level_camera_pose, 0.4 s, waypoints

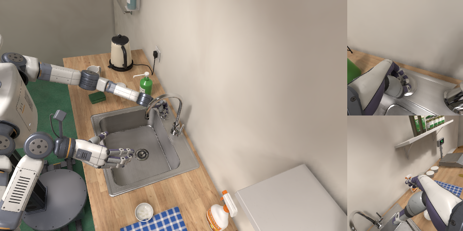R -93 646 398, 56 50 66, 79 -8 -61, 96, tips 15 -12 123, 21 106 124, 4 106 125, -13 107 122, -28 104 102. L 107 1096 925, 44 87 -21, -43 0 -90, 6, tips 15 -32 124, 16 -61 125, 6 -44 71, -10 -40 63, -21 -39 57. Base. Camera 2032, 11 76 64, 99 -14 0
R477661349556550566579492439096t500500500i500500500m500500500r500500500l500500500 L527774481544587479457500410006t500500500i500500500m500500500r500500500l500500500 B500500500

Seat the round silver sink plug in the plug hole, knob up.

L526772481544587479457500410000t501485496i502515495m500500495r500500496l501499497
